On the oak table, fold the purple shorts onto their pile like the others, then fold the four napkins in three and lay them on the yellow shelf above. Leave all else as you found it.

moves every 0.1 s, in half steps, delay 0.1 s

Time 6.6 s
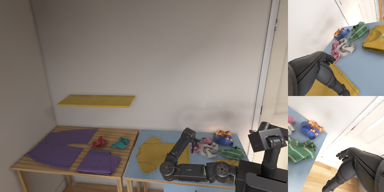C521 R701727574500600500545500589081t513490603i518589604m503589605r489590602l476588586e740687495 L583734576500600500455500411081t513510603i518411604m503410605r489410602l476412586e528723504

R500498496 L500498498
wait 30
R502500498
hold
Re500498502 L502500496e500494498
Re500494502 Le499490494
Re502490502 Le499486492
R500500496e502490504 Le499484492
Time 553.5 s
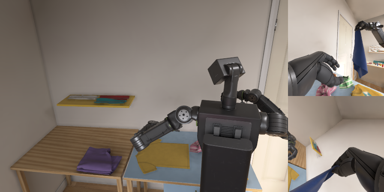C521 R628638577457573554440433544000t509535604i515541605m503541606r489538602l476540592e706664504 L558694583582551474447549431027t513480605i520441606m505442606r492466556l482467550e488671510

R507478495502474500500
R505480494502476500500
R505480492502476500500
R503480492502476500500
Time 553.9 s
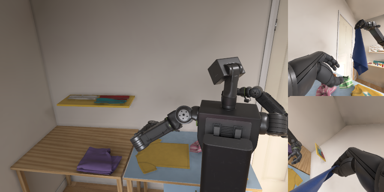C521 R629633576449573546433433532000t509535604i515541605m503541606r489538602l476540592e707661505 L558694583582551474447549431027t513480605i520441606m505442606r492466556l482467550e488671510

R503480492502474500500
R501480492502474500500
R501482490502476500500
R501482490502476500500
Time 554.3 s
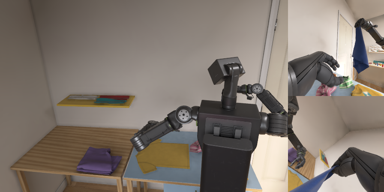C521 R629630575443572538429433521000t509535604i515540605m503541606r489538602l476540592e705660509 L558694583582551474447549431027t513480605i520441606m505442606r492466556l482467550e488671510

R501482488502476500500
R501482490502476500500
R499482490504476498500
R499484488504474498500
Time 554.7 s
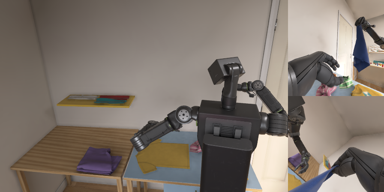C521 R629627573438572530427433510000t509535604i515540604m503541606r489538602l476540592e703659512 L558694583582551474447549431027t513480605i520441606m505442606r492466556l482467550e488671510

R499484488502474500500
R499484488502474500500e490482521
R497484486502476500500e498472518
R497484486502476500500e505464515
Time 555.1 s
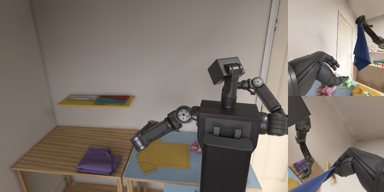C521 R628625572434572521426433497000t508535604i515539604m503541606r489538602l476540592e700657516 L557694583582551474447549431027t513480605i520441606m505442606r492466556l482467550e488671510

R497486486502478500500e503470512
R497488488502482500500e501476510
R499492492502488500500e501480508
Re500492504
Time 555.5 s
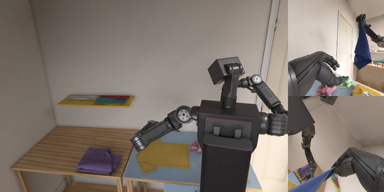C521 R627622570432572514427433487000t508535604i515539604m503541606r489538602l476540592e701652519 L558694583582551474447549431027t513480605i520441606m505442606r492466556l482467550e488671510

hold
hold
hold
hold
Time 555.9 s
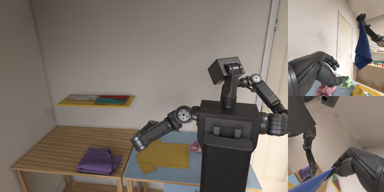C521 R627622569431572511428433484000t508535604i515539604m503541606r489538602l476540592e701651519 L557694583582551474447549431027t513480605i520441606m505442606r492466556l482467550e488671510

hold
hold
hold
hold
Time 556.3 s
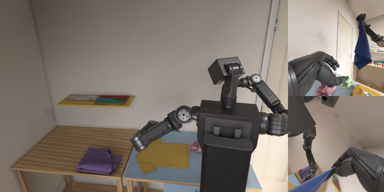C521 R627622569431572512428433484000t508535604i515539604m503541606r489538602l476540592e701651519 L557694583582551474447549431027t513480605i520441606m505442606r492466556l482467550e488671510

hold
hold
hold
hold
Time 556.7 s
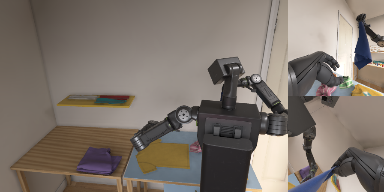C521 R627622569431572512428433484000t508535604i515539604m503541606r489538602l476540592e701651519 L557694583582551474447549431027t513480605i520441606m505442606r492466556l482467550e488671510

hold
hold
hold
hold
